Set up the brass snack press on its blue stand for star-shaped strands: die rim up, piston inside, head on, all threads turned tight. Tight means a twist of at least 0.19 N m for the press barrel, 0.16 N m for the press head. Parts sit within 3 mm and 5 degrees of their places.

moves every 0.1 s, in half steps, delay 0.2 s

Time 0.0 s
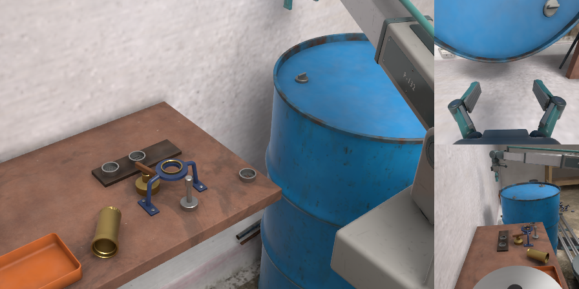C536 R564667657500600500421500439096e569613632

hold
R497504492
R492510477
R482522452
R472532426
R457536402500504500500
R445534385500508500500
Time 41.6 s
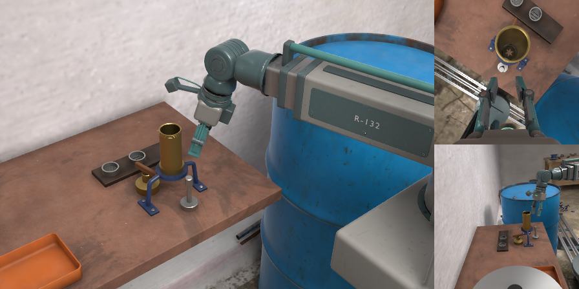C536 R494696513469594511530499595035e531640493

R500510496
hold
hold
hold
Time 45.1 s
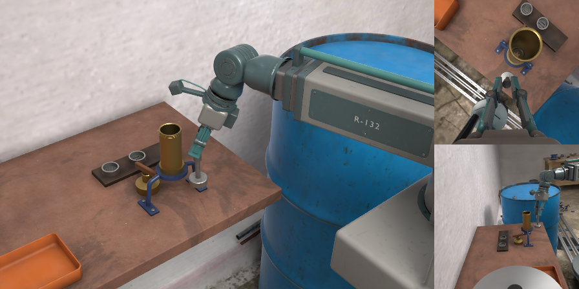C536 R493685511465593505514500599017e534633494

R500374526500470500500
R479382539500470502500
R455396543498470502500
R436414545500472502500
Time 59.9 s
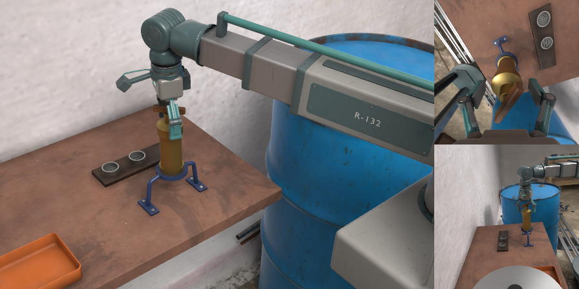C536 R477683522500600500462500592082e498628509

R500500500500382500500
R500500500500374500500
R500500500500372500500
R500500500500372500500
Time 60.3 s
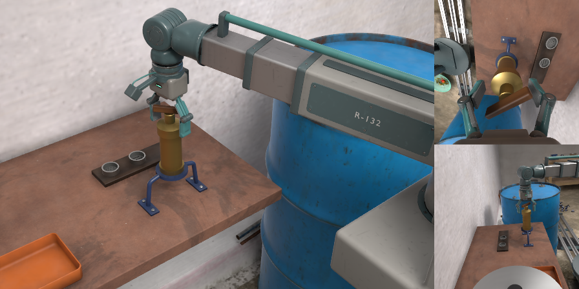C536 R477683522500600500417500555082e498627509

R500500500500370500500
R500500500500370500500
R500500500500370500500
R500500500500374500500
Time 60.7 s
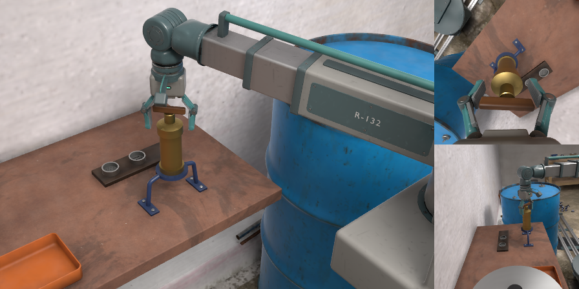C536 R477683522500600500402500478082e498627509

R500500500500390500500
R500500500500412500500
R500500500500444500500
hold
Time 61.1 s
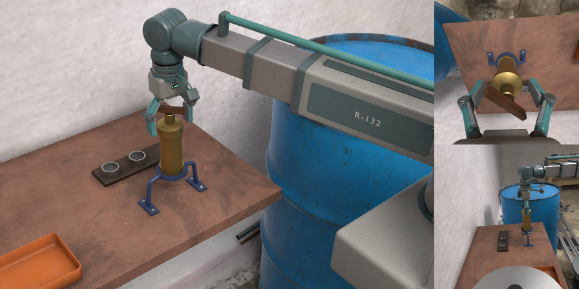C536 R477683522500600500427500431082e498627509

hold
R500500500500496500466
hold
hold
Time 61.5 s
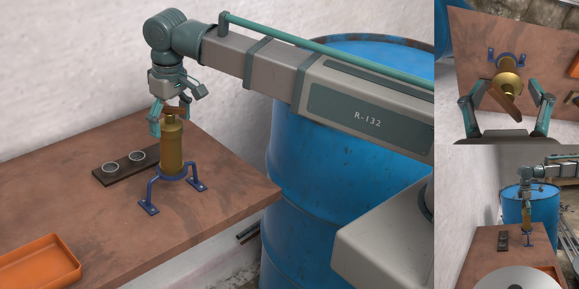C536 R477683522500600500437500422082e498627509

hold
hold
hold
hold
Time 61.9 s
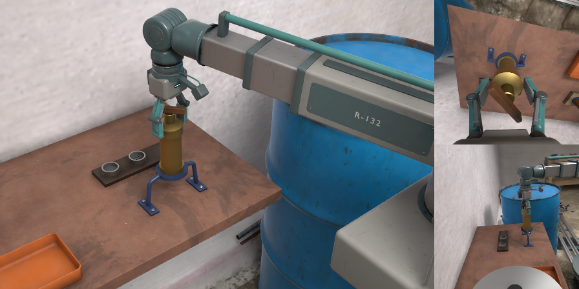C536 R477683522500600500437500422057e498627509

hold
R500500500500504500500
R500500500500524500500
R500500500500550500500
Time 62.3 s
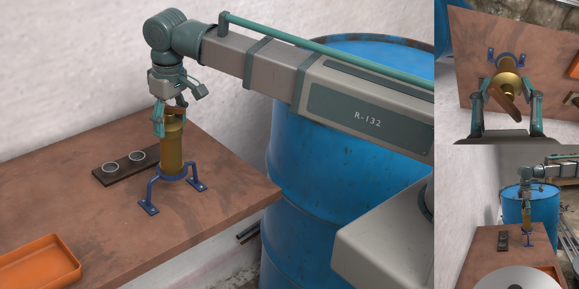C536 R477683522500600500436500423057e498627509

R500500500500584500500
R500500500500610500500
R500500500500626500500
R500500500500634500500
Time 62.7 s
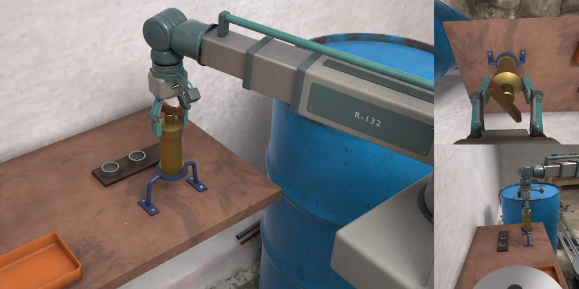C536 R477683522500600500413500451057e498627509

R500500500500636500500
R500502500500638500500
R500502500500638500500
R500500500500638500500
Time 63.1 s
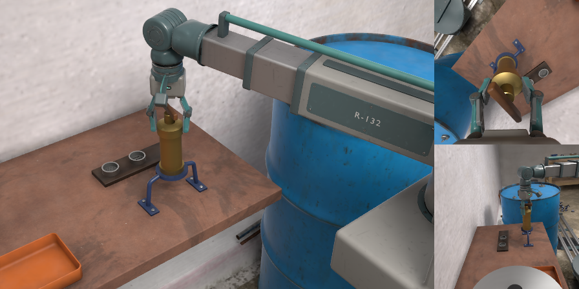C536 R477683522500600500405500532057e498628509

R500500500500638500500
R500500500500638500500
R500500500500640500500
R502500500500636500500
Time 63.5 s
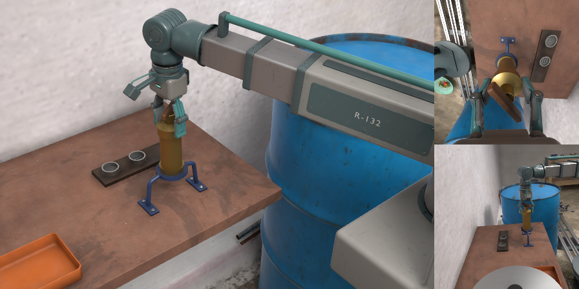C536 R477683522500600500445500584057e498628509

R502500500500622500500
R502500500500602500500
R502500500500576500500
R500500500500552500524
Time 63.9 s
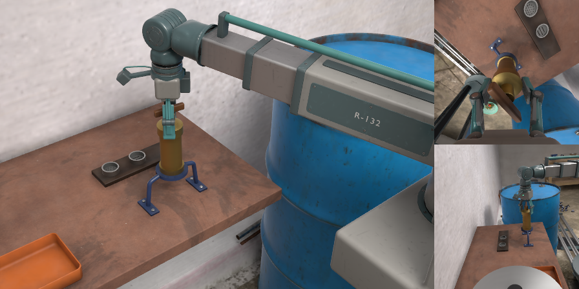C536 R477683522500600500517500599057e498628509

R500500500500530500500
hold
hold
hold
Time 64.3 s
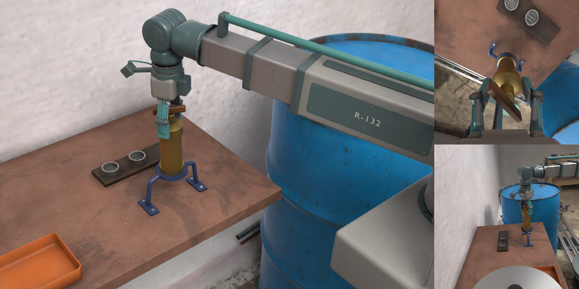C536 R477683522500600500534500594066e498628509

hold
hold
hold
R500500500500476500500
R500500500500448500500
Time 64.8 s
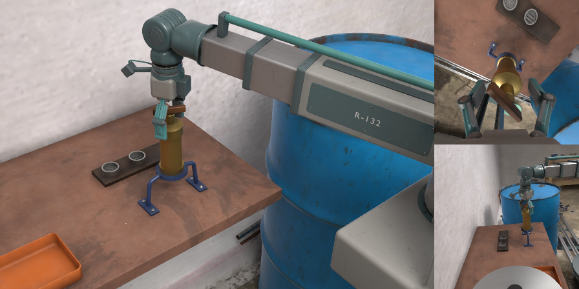C536 R477683522500600500534500594081e498628509

R500500500500412500500
R500500500500386500500
R500500500500370500500
R500500500500362500500
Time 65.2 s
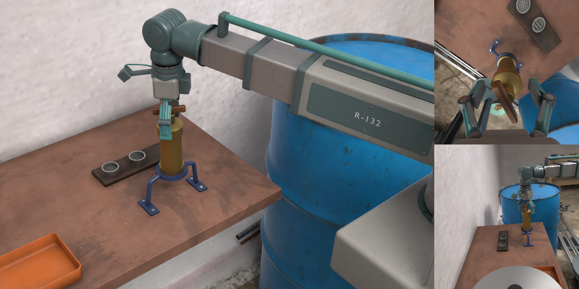C536 R477683522500600500487500599081e498628509

R500500500500358500500
R500500500500358500500
R500500500500358500500
R500500500500358500500
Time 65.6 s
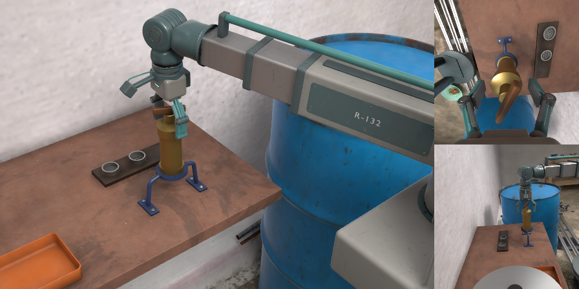C536 R477683522500600500421500562081e498628509

R500500500500356500500
R500500500500356498500
R500500500500356498500
R500500500500358500500
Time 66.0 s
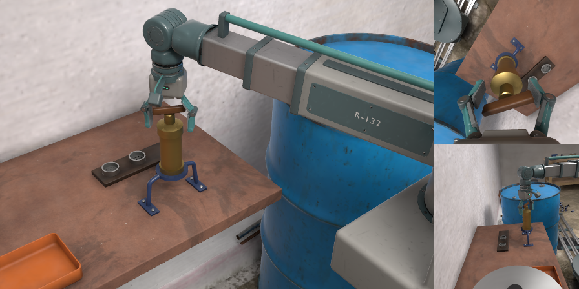C536 R477683522500600500401500487081e498628509

R500500500500358500500
R500500500500358500500
R500500500500356500500
R500500500500356500500
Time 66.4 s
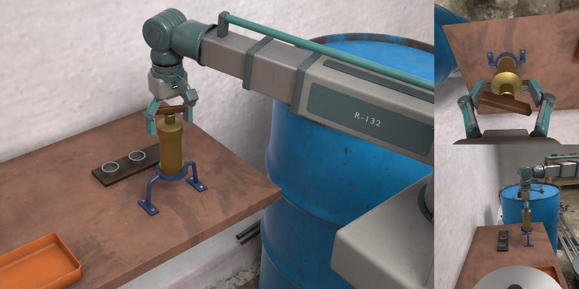C536 R477683522500600500431500427081e498628509

R500500500500356500500
R500500500500358500500
R500500500500358500500
R500500500500360500500
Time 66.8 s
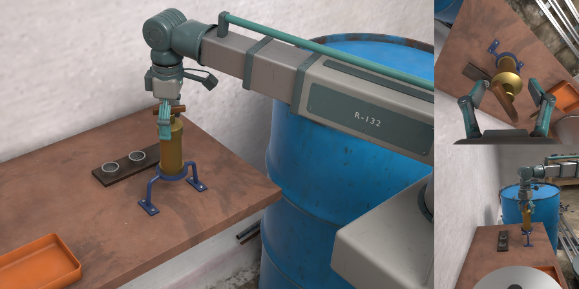C536 R477683522500600500504500400081e498628509

R500500500500378500500
R500500500500402500500
R500500500500438500500
hold
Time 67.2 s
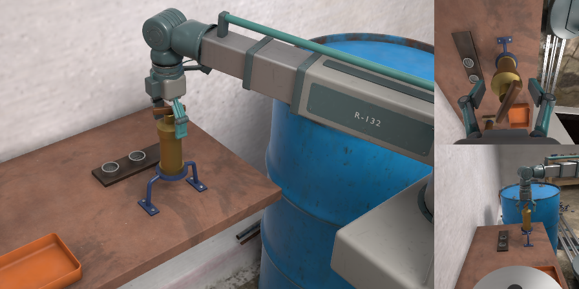C536 R477683522500600500567500426081e498628509

hold
R500500500500496500466
hold
hold
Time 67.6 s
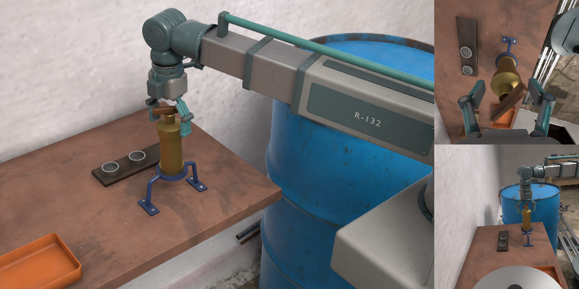C536 R477683522500600500577500436081e498628509

hold
hold
hold
hold
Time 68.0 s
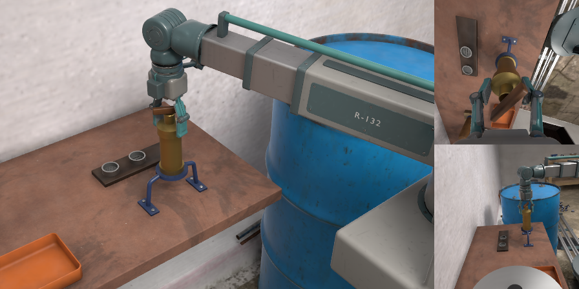C536 R477683522500600500577500436058e498628509

hold
R500500500500504500500
R500500500500524500500
R500500500500550500500
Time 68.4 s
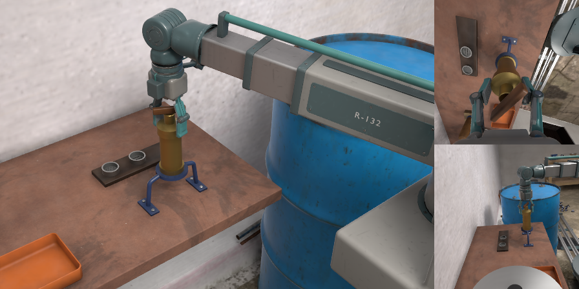C536 R477683522500600500576500436057e498628509

R500502500500584500500
R500502500500610500500
R500502500500626500500
R500502500500634500500
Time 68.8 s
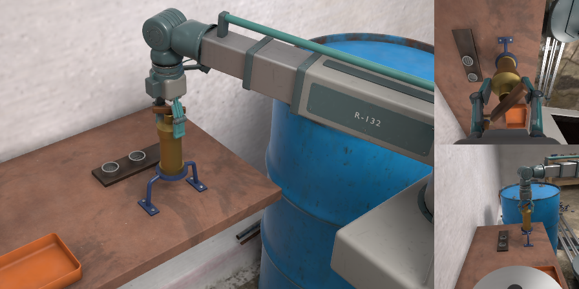C536 R477683522500600500539500408057e498628509

R500502500500638500500
R500502500500640500500
R500502500500640500500
R500502500500640500500
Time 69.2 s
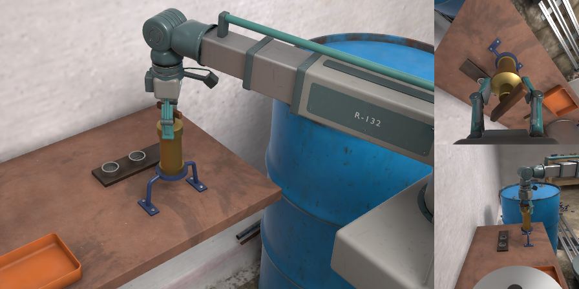C536 R477683522500600500475500403057e498628509

R500502500500640500500
R500502500500640500500
R500502500500640500500
R500502500500638500500
